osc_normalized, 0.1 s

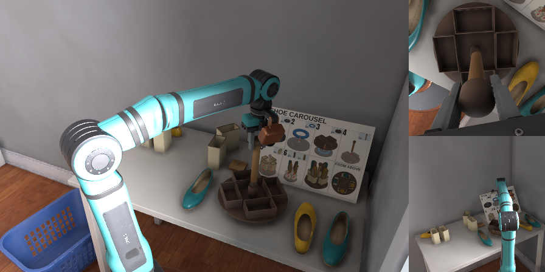R 399 -320 270, 0 -1 -100, 51 -86 1, 37. Camera -599 -334 925, 83 17 -53, 20 -98 0

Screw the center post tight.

[0.000, 0.000, 0.000, 0.000, 0.000, 0.004, -0.09]
